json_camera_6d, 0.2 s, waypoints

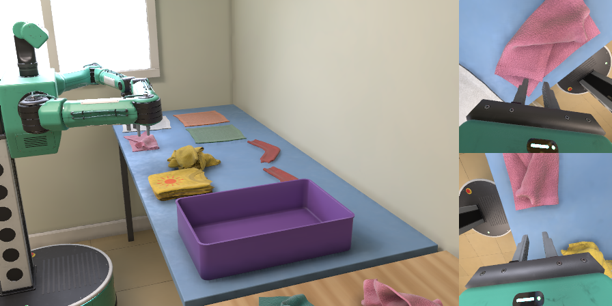R -379 -87 2130, 1 94 34, 94 -12 30, 29. L -473 -125 2335, 2 94 34, -58 29 -76, 30. Base. Camera 740, -2 -94 -34
{"right": {"position": [-0.379, -0.087, 2.130], "rotation": [-0.327, -0.316, 0.890, 0.945, -0.121, 0.304], "gripper": 0.029}, "left": {"position": [-0.473, -0.125, 2.335], "rotation": [0.812, 0.184, -0.554, -0.584, 0.286, -0.760], "gripper": 0.030}, "base": [0.000, 0.000, 0.000]}

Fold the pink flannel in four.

{"right": {"position": [-0.379, -0.087, 2.130], "rotation": [-0.327, -0.317, 0.890, 0.945, -0.121, 0.304], "gripper": 0.029}, "left": {"position": [-0.472, -0.117, 2.337], "rotation": [0.807, 0.193, -0.558, -0.591, 0.288, -0.754], "gripper": 0.030}, "base": [0.000, 0.000, 0.000]}
